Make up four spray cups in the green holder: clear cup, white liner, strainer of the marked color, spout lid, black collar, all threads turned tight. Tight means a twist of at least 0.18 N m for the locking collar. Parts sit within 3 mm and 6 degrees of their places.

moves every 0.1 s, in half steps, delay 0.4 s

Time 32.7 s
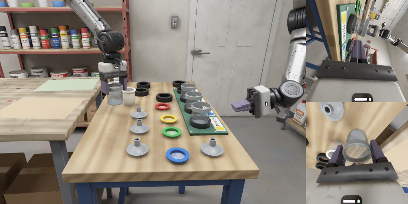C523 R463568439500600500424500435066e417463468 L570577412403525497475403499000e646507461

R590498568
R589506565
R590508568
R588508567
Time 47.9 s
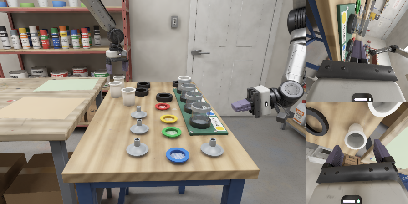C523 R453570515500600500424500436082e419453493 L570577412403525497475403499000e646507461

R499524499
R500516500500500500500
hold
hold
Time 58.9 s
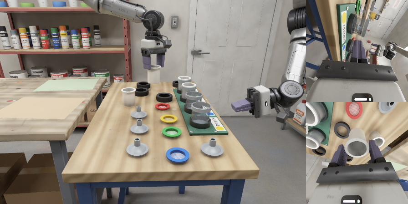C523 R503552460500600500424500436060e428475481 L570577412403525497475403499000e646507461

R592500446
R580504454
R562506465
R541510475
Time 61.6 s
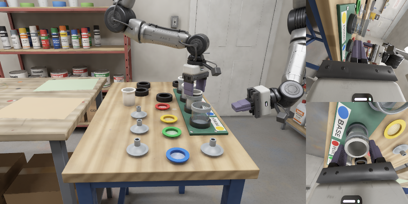C523 R541573439500600501424501436060e468506469 L570577412403525497475403499000e646507461

hold
hold
hold
R496484502
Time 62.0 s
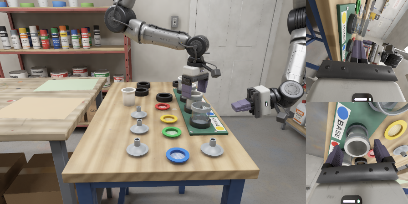C523 R541574439500600501424501436082e468506469 L570577412403525497475403499000e646507461

R485468505
R461460513
R437462521
R418470531
R408482533
R402494533499500501500
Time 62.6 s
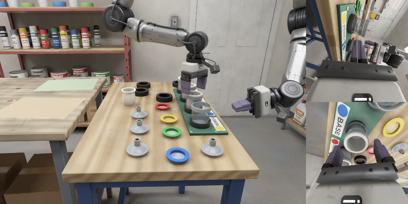C523 R539570440501600501424501436082e466505470 L570577412403525497475403499000e646507461

R401500534
R401504534
R402504533
R402506533e431430499
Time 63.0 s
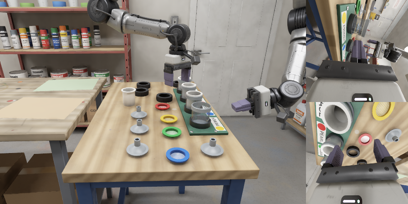C523 R522564446500600500424501435082e451497474 L570577412403525497475403499000e646507461

R401508534
R401510534
R405510533
R418512528
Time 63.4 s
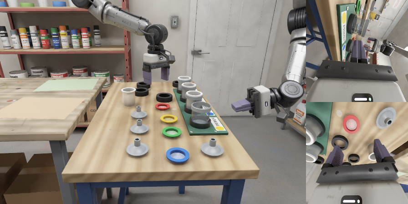C523 R501565453500600500424500435082e434483477 L570577412403525497475403499000e646507461

R436514523
R458514516
R475514510
R487510502
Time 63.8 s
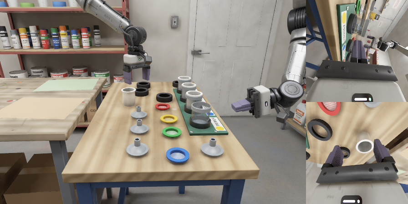C523 R481567459500600500424500436082e422469477 L570577412403525497475403499000e646507461

hold
R500500500
hold
hold
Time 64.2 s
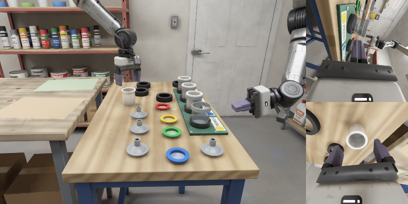C523 R473570462500600500424500435082e419464476 L570577412403525497475403499000e646507461

hold
R501514499
R501528499
R503534500
R503532500500500500477
R500524500
R500516500
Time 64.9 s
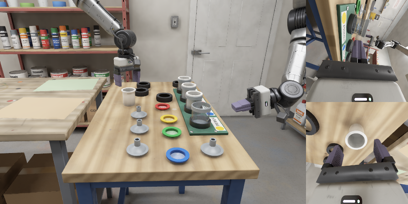C523 R472571462500600500424500435082e419464477 L570577412403525497475403499000e646507461

hold
R500502500
hold
hold
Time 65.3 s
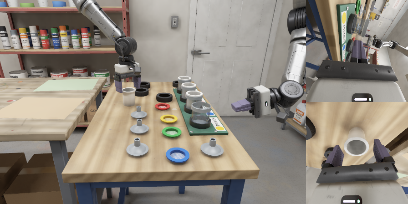C523 R473577462500600500424500436077e422469477 L570577412403525497475403499000e646507461

hold
hold
R507486495
R515468489
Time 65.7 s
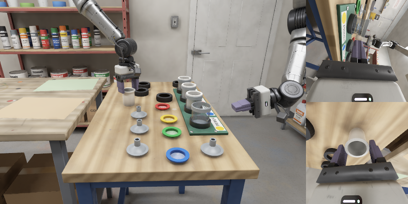C523 R473578462500600500424500436060e423469477 L570577412403525497475403499000e646507461

R533456473
R552452458
R572456444
R581460441
R585466437
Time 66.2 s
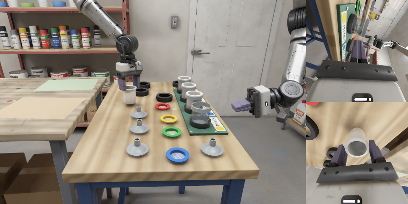C523 R475574461500600500424500436060e422468477 L570577412403525497475403499000e646507461

R585468434e543558471
R585470434e549562467
R586472435
R586474435
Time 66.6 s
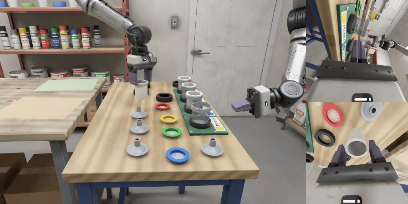C523 R490565449500600500424500436060e425473474 L570577412403525497475403499000e646507461

R588472434499500499500
R585472434
R585474437
R586476435
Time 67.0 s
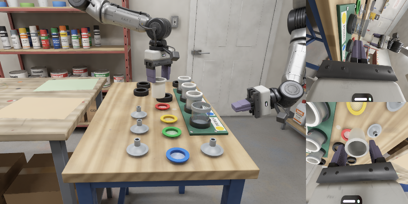C523 R508559436500600500424500436060e435486468 L570577412403525497475403499000e646507461

R586482435
R574492443
R557502455
R537512471
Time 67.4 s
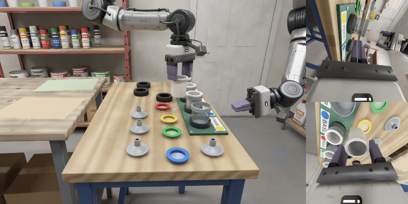C523 R526553422500600500424500436060e450498460 L570577412403525497475403499000e646507461

R521516486
R507512495
hold
hold
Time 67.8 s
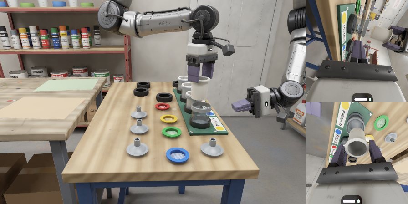C523 R540552411500600500424500436060e466505450 L570577412403525497475403499000e646507461

hold
hold
hold
hold
R500510500
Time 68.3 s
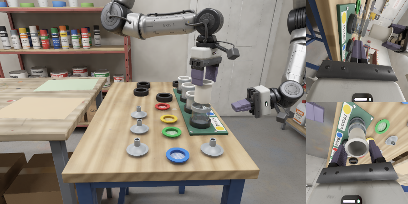C523 R542554410500600499424500436060e469506449 L570577412403525497475403499000e646507461

R499522501
R499534501501502501500
R500544500
R501548499500500500500
R500548500
R500544500
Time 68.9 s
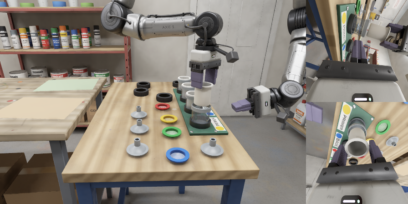C523 R541557410500600500423500436060e469506449 L570577412403525497475403499000e646507461

R500540500
R500532500
R500524500500500500522
R500514500
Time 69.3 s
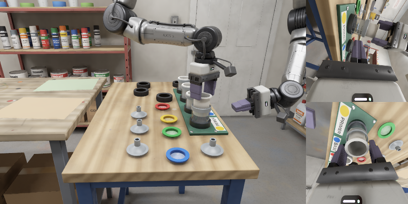C523 R541567410500600500423500436060e471507450 L570577412403525497475403499000e646507461

R500508500
hold
hold
hold
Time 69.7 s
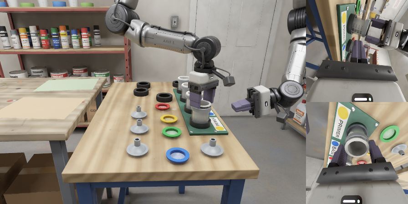C523 R542573410500600500423500436060e473507450 L570577412403525497475403499000e646507461

hold
hold
hold
R494484497e488496492
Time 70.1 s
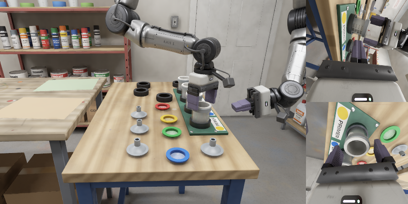C523 R541574410500600500423500436082e473507450 L570577412403525497475403499000e646507461

R487468494500498500500
R464458480500494500500
R443460470500490500500
R420474460500486500500
R413492456500486500500
R419524458500486500500
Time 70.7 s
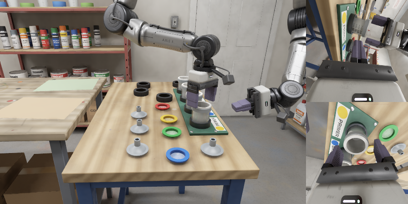C523 R540571410500600500424500436082e471507449 L570577412403525497475403499000e646507461

R433552466500486500500
R458566478500488500500
R478562488500490500500
R494548497500492500500
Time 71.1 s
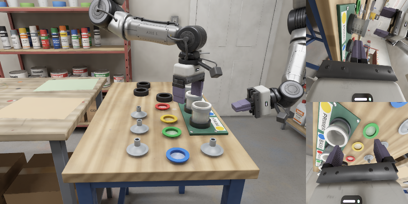C523 R526565402500600500429500429082e458501445 L570577412403525497475403499000e646507461

R497532500500494500500
R499516499
hold
hold
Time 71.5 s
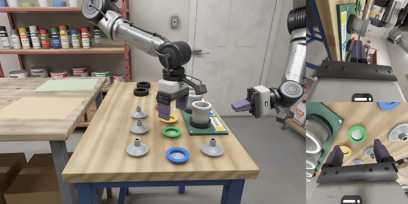C523 R516577397500600500436500423082e456499443 L570577412403525497475403499000e646507461

hold
R499520501
R499538501
R500548503
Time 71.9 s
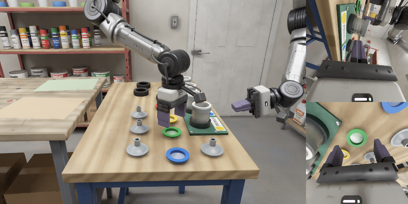C523 R516581397500600500438500421082e457500442 L570577412403525497475403499000e646507461

R500544500500500500477
R500534500
R500520500
R500510500
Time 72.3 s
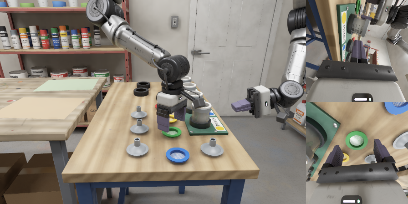C523 R515586397500600500438500422082e459501442 L570577412403525497475403499000e646507461

hold
hold
hold
hold
